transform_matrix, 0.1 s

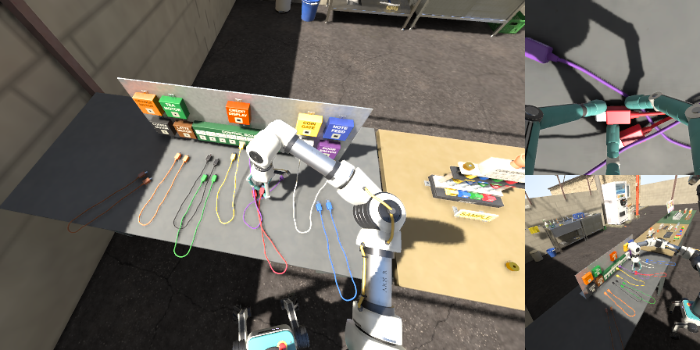R 712 -73 14, 0 0 -100, -60 80 0, 24, tips 0 -15 199, 21 11 200, -15 9 200. Base. Camera 403 -16 749, 45 -8 -89, -18 -98 0
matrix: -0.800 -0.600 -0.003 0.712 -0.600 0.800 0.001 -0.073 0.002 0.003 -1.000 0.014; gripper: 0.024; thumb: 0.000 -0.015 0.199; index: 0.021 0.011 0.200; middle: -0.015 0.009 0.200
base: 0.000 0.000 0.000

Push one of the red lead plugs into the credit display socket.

matrix: -0.800 -0.600 0.002 0.713 -0.600 0.800 0.001 -0.073 -0.002 0.000 -1.000 0.011; gripper: 0.000; thumb: 0.000 -0.002 0.195; index: 0.003 0.001 0.194; middle: 0.001 0.000 0.193
